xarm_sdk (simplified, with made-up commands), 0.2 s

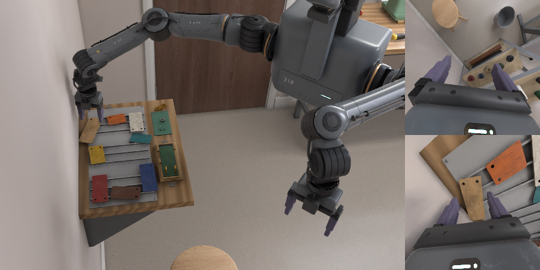R 378 -739 55, 0 -1 -100, -43 90 -1, 65. L 584 219 412, 0 0 -100, 0 100 0, 94. Base. Camera 1282 328 1331, -60 -37 -71, -56 83 5
right.set_servo_cartesian([378.1, -739.5, 54.7, -179.3, -0.4, -154.3])
right.set_gripper_position(589)
left.set_servo_cartesian([584.2, 219.4, 412.4, -180.0, -0.1, -180.0])
left.set_gripper_position(850)
base.move(0.0, 0.0, 0.0)

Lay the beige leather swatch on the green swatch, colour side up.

right.set_servo_cartesian([376.8, -740.2, 44.2, -179.6, -0.4, -154.3])
base.move(-0.2, 0.0, 0.0)
